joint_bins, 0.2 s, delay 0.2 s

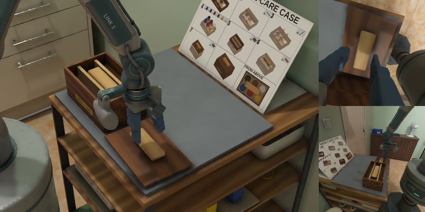R joints 71 22 132 1 26 -108, 157 -372 87, 0 0 -100, -59 81 0, 54. Torso joints 167. Base. Camera -856 -491 1035, 77 5 -64, 7 -100 0

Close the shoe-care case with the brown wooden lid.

128 136 128 128 120 127 153 128 128 128 128
